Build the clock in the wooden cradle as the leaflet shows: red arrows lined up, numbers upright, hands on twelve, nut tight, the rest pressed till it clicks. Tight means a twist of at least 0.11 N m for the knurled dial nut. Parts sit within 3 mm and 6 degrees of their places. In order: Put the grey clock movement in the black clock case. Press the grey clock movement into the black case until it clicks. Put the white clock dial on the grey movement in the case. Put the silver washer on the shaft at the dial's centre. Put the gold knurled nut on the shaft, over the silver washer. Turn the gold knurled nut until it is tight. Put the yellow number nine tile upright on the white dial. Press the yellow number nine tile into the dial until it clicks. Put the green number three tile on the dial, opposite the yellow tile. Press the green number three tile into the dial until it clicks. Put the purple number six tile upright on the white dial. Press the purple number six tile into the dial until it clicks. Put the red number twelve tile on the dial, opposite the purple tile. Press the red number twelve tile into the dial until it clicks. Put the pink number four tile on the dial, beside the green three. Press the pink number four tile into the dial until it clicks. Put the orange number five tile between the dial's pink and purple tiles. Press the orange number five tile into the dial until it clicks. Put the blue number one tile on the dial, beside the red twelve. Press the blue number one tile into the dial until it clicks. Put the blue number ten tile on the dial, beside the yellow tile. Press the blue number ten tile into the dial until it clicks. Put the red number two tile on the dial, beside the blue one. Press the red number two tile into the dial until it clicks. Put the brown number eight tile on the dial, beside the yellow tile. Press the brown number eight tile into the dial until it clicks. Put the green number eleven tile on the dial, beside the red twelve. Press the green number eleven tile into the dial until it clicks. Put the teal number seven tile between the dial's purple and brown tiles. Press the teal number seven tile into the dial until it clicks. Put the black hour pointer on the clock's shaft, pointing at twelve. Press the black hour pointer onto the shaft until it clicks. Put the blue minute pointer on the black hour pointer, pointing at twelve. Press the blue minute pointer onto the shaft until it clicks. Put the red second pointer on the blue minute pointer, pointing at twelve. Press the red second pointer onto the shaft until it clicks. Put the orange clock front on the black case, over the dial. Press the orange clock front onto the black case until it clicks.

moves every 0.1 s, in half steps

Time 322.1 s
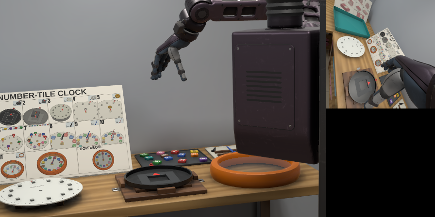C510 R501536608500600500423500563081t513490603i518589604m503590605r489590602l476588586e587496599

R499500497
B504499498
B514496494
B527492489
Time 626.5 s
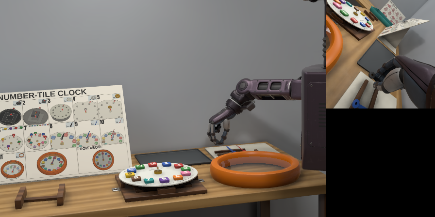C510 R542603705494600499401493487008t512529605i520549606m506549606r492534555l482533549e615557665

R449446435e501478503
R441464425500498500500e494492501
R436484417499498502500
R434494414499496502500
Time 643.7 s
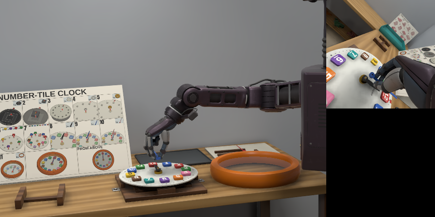C510 R490599640494600498402494480005t513530604i520547606m505547606r492534554l482533549e580562660

R497512493
hold
R501500498
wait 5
R504498498
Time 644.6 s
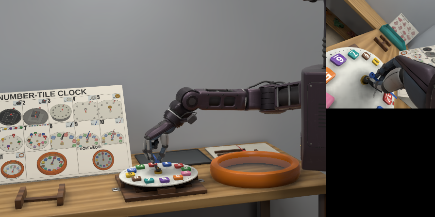C510 R490600640494600498402493480005t513530604i520547606m505547606r492534554l482533549e580563660

hold
hold
hold
R499502497504494505500
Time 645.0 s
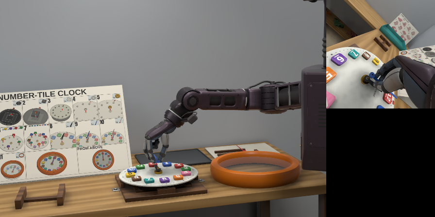C510 R490600640494600498402493480005t513530604i520547606m505547606r492534554l482533549e580563660

R500504496507490507500
R502504497509490508500
R502504497508492510500
R502504497
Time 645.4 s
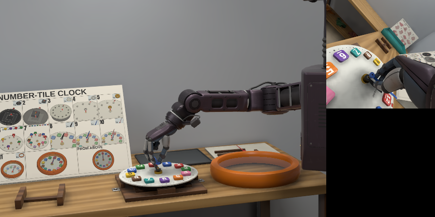C510 R490601640488599503404489473005t513530604i520547606m505547606r492534554l482533549e582564660

R502506497
R499506497
R499506497
R502504497
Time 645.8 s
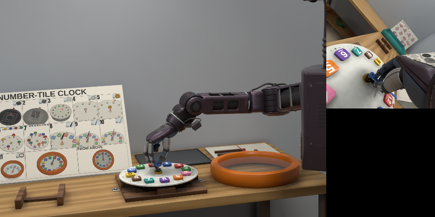C510 R490603639487599504405488473005t513530604i520547606m505547606r492534554l482533549e582565660

R504502498
hold
R501500498
R498502499
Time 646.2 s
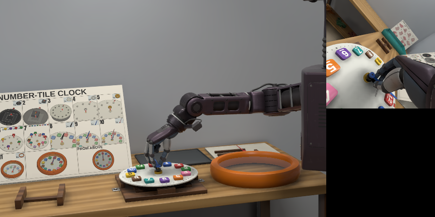C510 R490603639487599504405488473005t513530604i520547606m505547605r492534554l482533549e583565660

hold
hold
R499500497
R499502497
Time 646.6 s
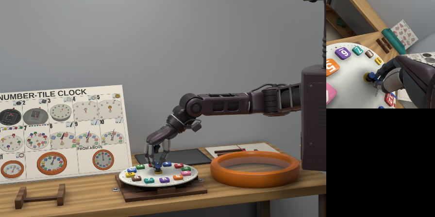C510 R490604640487599503405488473005t513530604i520547606m505547605r492534554l482533549e582565660

Re499494502
hold
R501500498
hold
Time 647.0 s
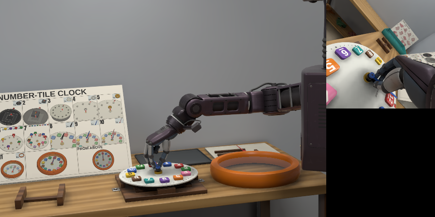C510 R490604639487599504405488473005t513530604i520547606m505547606r492534554l482533549e582564660

hold
hold
Rt500501500m500499500
Rt500499500i500499500m500499500
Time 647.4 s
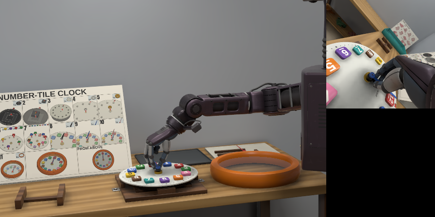C510 R490604639487599504405488473005t513530605i520547606m505547606r492534554l482533549e582564660

Rt500498500i500502500m500502500
Rt500496500i500505500m500505500
Rt500493500i500509500m500508500
Rt500495500i500507500r500500501l500500501
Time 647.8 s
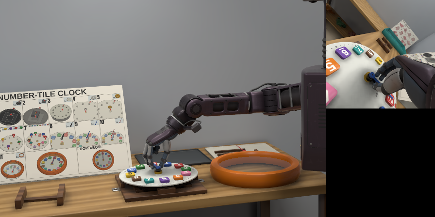C510 R490604640487599504405488473016t513524605i520553606m505553606r492534554l482533549e582564660

Rt500498500i500504500
hold
R501490498498504492500
R498478499495510478500
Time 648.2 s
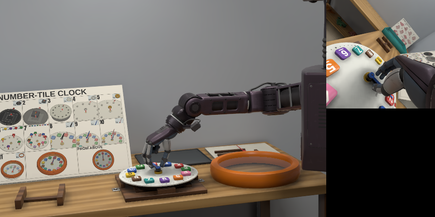C510 R490604640489599503404490474019t513524605i520556606m505555606r492534555l482533550e582564660

R503474492492512476500
R512484481495508485500
R520494479
R522498481
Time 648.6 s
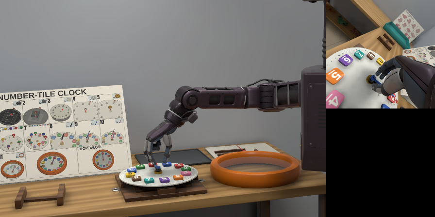C510 R493601637500600500402500480019t513524605i520556606m505555606r492534555l482533550e579561660

R516500486500498500500
hold
hold
R500500496
hold
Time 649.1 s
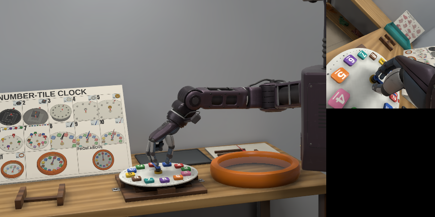C510 R494601636500600500402500479019t513524605i520556606m505555606r492534555l482533550e580562660

hold
R501504498
R501508498502502501500
R501512498
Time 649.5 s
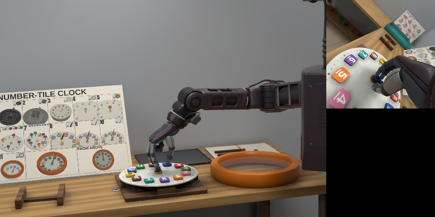C510 R494602635500600500402500479019t513524605i520556606m505555606r492534555l482533550e580562660

R501516498
R501522498
R501526498m500501500
R503526499
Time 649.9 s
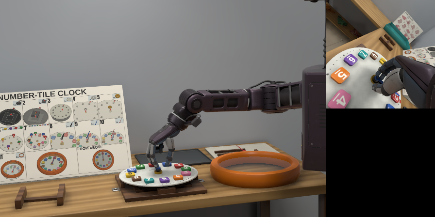C510 R494603635497600500402498480018t513524605i520554605m505554605r492534555l482533550e581563660

hold
Rm501502501
hold
Rm501503501
R503516499t500505499i500500501m500500501
R503500499t501516495i499494498m499494498r500500498l500500499
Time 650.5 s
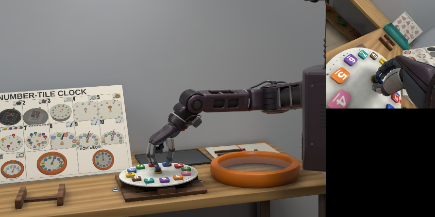C510 R494603635497600500402497480017t513524604i520555605m506554605r492534555l482533550e581563660

R509482508t503528489i498487496m499488495l500500498
R521462520t504528486i498484494m499486493r500500497l501500498
R539454539500500500500t499487504i501504502m500505503r500500502l500500501
R560468562r500500502
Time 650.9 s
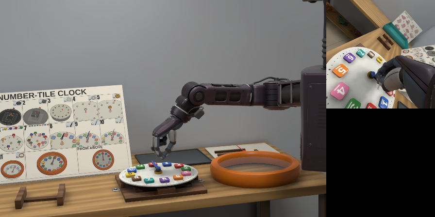C510 R498597640499600500402499480000t514542599i519548604m504545601r492534553l482533548e585560662

R575486580499502502500m501508504
R581494586
R582496587501502503500
R582498587
